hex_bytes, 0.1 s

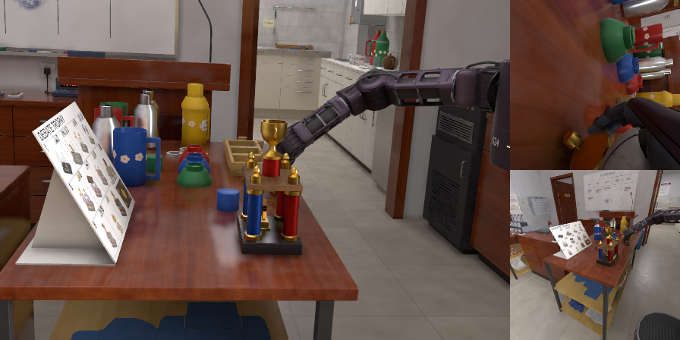R 87 457 1717, 35 81 47, -80 0 60, 49, tips 13 7 104, 20 69 105, 5 68 105, -8 33 50, -18 33 45. Base. Camera 1245, 1 23 97, 100 -5 0

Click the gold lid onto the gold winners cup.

7F37FF7EA800800800944800800800800800800800800800800800800800800800800800800
